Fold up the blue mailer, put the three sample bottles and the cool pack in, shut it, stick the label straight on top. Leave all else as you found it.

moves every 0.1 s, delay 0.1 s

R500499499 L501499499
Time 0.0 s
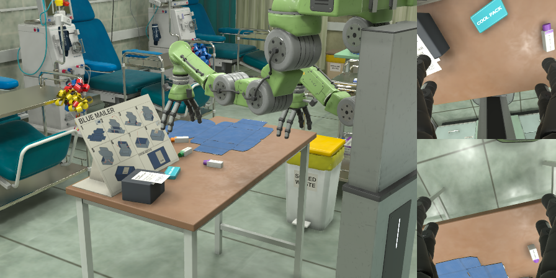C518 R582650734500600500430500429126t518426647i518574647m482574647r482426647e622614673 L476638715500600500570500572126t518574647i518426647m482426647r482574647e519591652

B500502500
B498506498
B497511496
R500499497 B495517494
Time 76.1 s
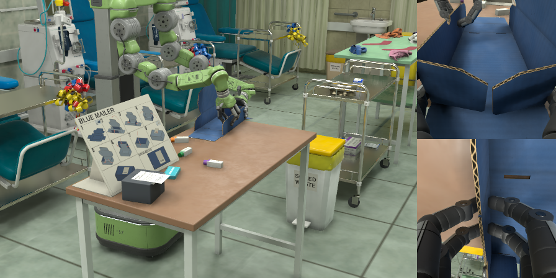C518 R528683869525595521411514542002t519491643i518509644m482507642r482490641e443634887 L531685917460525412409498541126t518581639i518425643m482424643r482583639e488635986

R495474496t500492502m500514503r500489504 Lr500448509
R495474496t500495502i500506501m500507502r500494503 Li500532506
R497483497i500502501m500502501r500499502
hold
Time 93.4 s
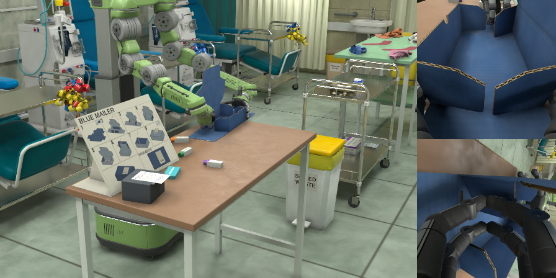C518 R504683872522553582514415551000t519494646i518506645m482506646r482493646e436626871 L532685915458526413410501543126t518593633i518417640m482420642r482585639e492632985

R499498521
R497499503
R499498485
R493487473500500500500
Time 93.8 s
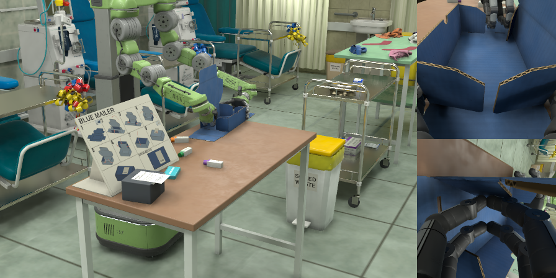C518 R505683877523553581514415551000t519494646i518507646m482506646r482493646e435627876 L532685915458526413410501544126t518593633i518416640m482419641r482585639e492632984

R486474470498501501500e495488489
R487459476496502501500e492485496
R492453486496502501500e493483500 Le500502500
R497467494e498488500
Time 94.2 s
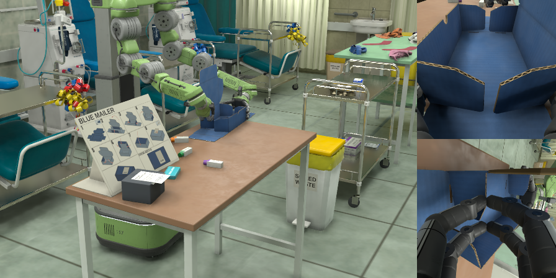C518 R501670866524556579516417554000t519494646i518507646m482506646r482493646e434623872 L532685914458526413410501543126t518593633i518416640m482420642r482586638e492632984

R499488499
R500498500500500500500
hold
hold
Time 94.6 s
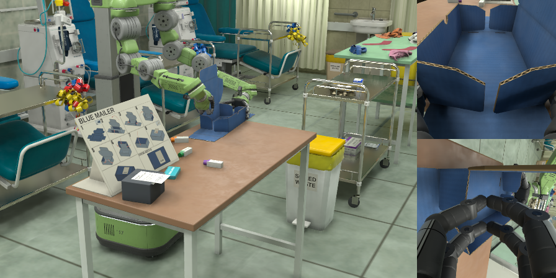C518 R501665865524557578517418555000t519494646i518507646m482506646r482493646e433620872 L532685915458526413410501543126t518593633i518417640m482420642r482586638e491633985

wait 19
Ri500498499
hold
hold
Ri500497499
hold
R500497501 Lt500498501i500504503m500512505r500487506
R499484506498500501500 Lt500490505i500518507m500526507r500473509
R498470513496500501500 Lt500482508i500533509m500541508r500459510
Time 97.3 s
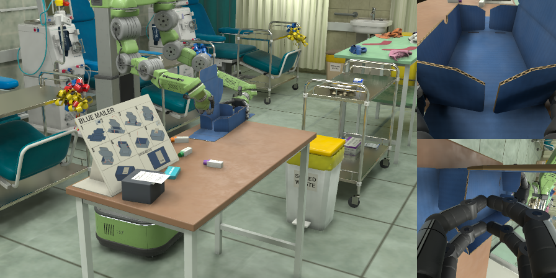C518 R501664865524558578517418555000t519494646i518507646m482506646r482493646e433619872 L532685915458526413410501543126t518592634i518417641m482420642r482585639e491633985

R497462517495500502500 Lt500483507i500532508m500541507r500458510
R495463518495500502500e493486515 Lt500488505i500528507m500539507r500457511
R487476519497503501500e484500519
R476492521499506500500
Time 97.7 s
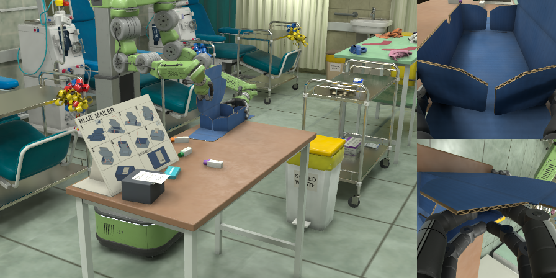C518 R500649871524564573519423561000t519494646i518507646m482506646r482493646e430613878 L532685915458525413410501543126t518583638i518425643m482424643r482585639e492632985

R471501519501508500500
R475504513501508500500t500511495i500485493m500485493r500516492
R499503500501500501500t500521488i500472483m500472483r500529482 Li500525506r500457511
R525498485501491501500t500527483i500465476m500465476r500535475 Li500524506m500537506
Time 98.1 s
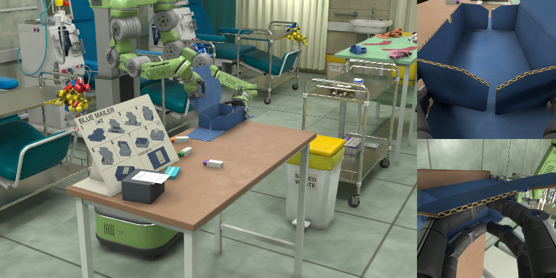C518 R490650877532564570526423559000t518495646i518506645m482505645r482494646e417619889 L531684915457525413411501545126t518584637i518427644m482426644r482586638e492632984

R533500469500490500500m500466476
R525507457500495500500m500467476 Lr500456511
R512514450 Lm500536506
R503517448499502500500
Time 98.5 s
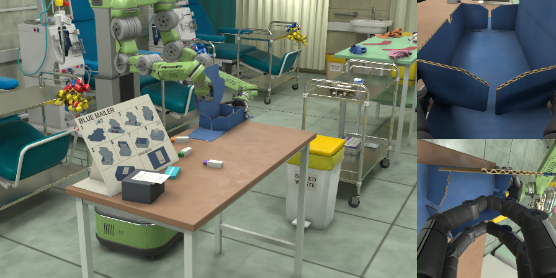C518 R501652864523564574520423560000t518496646i518506645m482504645r482495645e431615875 L532685915457525413410500544126t519584637i518426644m482426644r482586638e492633984

R498521448499505500500
R497523448499507499500
R496525449499507499500 Li500523506r500455511
R495525451499508500500t500523485i500468478m500469478r500532477
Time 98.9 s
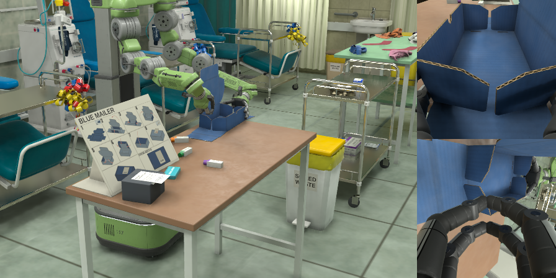C518 R501661842528563572524423559000t518496646i518506645m482504645r482495645e436616860 L532685915458525413410501544126t519584637i518426644m482426644r482586638e492633984

R495517467498506500500t500517490i500476486m500478486r500524485
R497506486t500510494i500486492m500487492r500514491
Rt500502498i500496498m500497498r500504497
Rt500499499i500501500m500502500r500499499 Lr500454511
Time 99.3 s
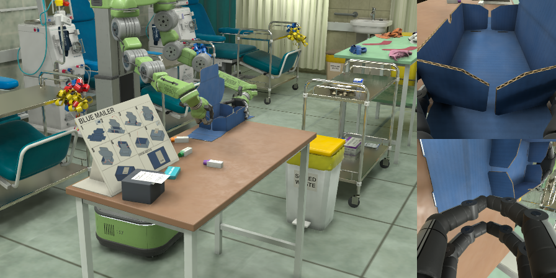C518 R499667830533564570527423558000t518495646i518506645m482505645r482494645e437618851 L532685915458525413410500544126t519584637i518426644m482425644r482586638e492633985

Rt500499499i500501500m500502500r500499500 L499500500
R496502496t500496499i500504500m500505500r500496500e501499499 L499496500e496504501
R492506491500501500500t500488501i500512501m500512501r500488501e499499492 L500491501499499500500
R491510490t500481502i500518502m500518502r500482502 L500487501r500453511
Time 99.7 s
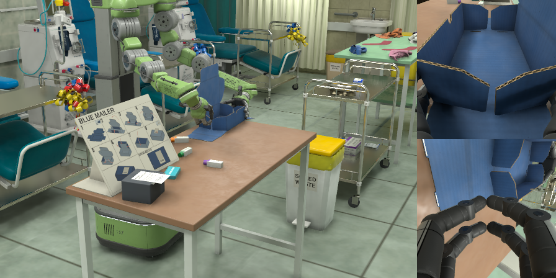C518 R499668829533564569528423558001t518492645i518509645m482509645r482491645e437618851 L532684915458525413410501544126t518584638i518426644m482425644r482586638e491633985

R492513492t500483501i500517501m500516501r500484501 L500485502499500500500r500452511
R494515496t500491501i500510501m500510501r500490501 L499485502
R496516498t500497500i500504500 L500485502499500500500
R498517499m500501500r500499500 L499490502499500501500
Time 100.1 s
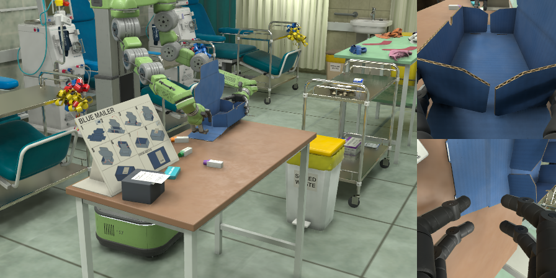C518 R496674825533564569528423558036t518474647i518526647m482525646r482475647e436619848 L532678915458524413410501544126t518583638i518427644m482425644r482585638e489632985

R499517500t500501500
R499512501i500499500
Li500522505
Rt500501500m500499500r500501500 L500499501499500500500
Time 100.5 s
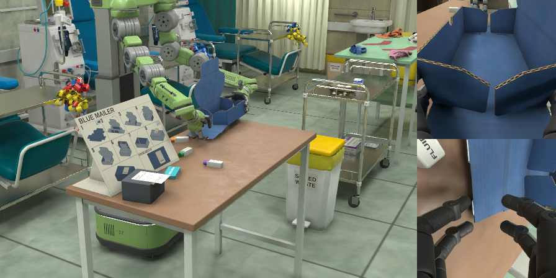C518 R496681825533564569528423558035t518475647i518526647m482526646r482474647e436621846 L532676915458523412410501544126t518583638i518427644m482425644r482585638e489632986

Ri500499500 Lr500452511
L499499501t500490504
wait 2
L499499502
R499498502 L498498502
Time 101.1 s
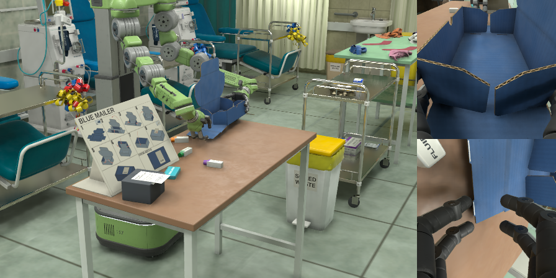C518 R496681825533564569528423558033t518475647i518525647m482525646r482475647e436621846 L532676915458523412410501544126t518583638i518427644m482425644r482585639e489632986

L498498502
Li500521505
hold
Lr500451511
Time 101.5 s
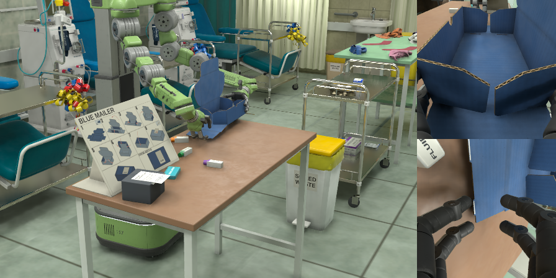C518 R496681825533564569528423558033t518475647i518525647m482525646r482475647e436621846 L532676915458523412410501544126t518583638i518427644m482425644r482585639e488632986

L499498501
L499492501
L499486501
L499483501m500537506
L499485501
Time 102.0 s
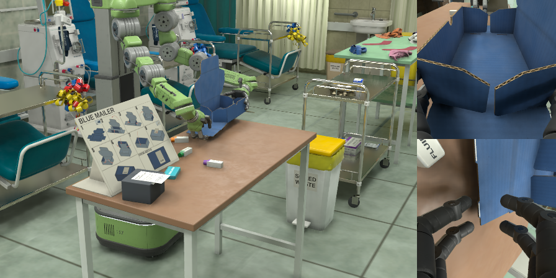C518 R496681825533564569528423558033t518475647i518525647m482525646r482475647e436621846 L532672915458523412410501543126t518583638i518427644m482425644r482585639e487631986

L499490501
hold
Lr500450511
hold
R500500504
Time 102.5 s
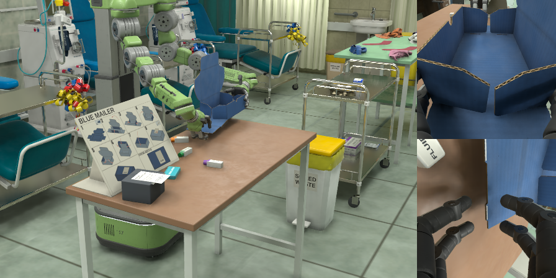C518 R496681825533564569528423558033t518475647i518525647m482525646r482475647e436621846 L532669915458523412410501543126t518583638i518427644m482425644r482585639e486630986

R504505511e501500501 Le500509500
R508509518 Lt501491503
R509507523e502517517 Le501502500
R508502522e500518517 L500503501
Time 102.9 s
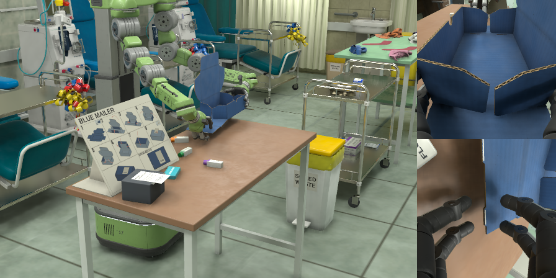C518 R498683829533564569528423558033t518475647i518525647m482525646r482475647e437622849 L532669915458523412410501544126t518583638i518427644m482425644r482585639e486632986

R504498514e500508510 L499512501
R501494506e500502503 L499520501500500500500e504501499
R499494502 L499524500501500500500r500449510
R499494502e501498500 L499524499501500499500i500521505e507508497
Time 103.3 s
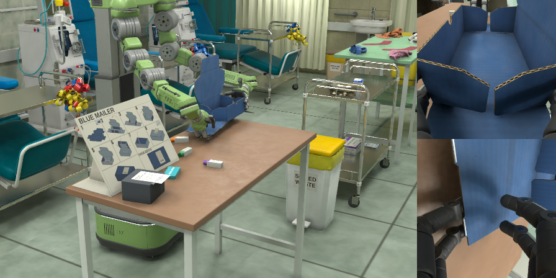C518 R500683834533565569528424558034t518475647i518525647m482525646r482475647e436627854 L532674915458523412410501544126t519583638i518427644m482425644r482585639e487633986

R499494502 L499524499502500499500
R500491503500501500500t500502500 L498521500t500491504
R501482507 L498512501
R504473511t500502499
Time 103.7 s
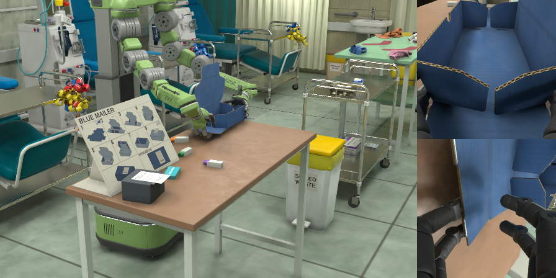C518 R500680835534564569528424558034t518474647i518525647m482525646r482474647e436626855 L532684915457524413410501544126t519583638i518425643m482425644r482585639e490635985

R505471515501500500500r500502500
R507472517502499499500e502495509 L499502501
R508474519t501503499r500503499
R509476520502500499500 Lm500537506
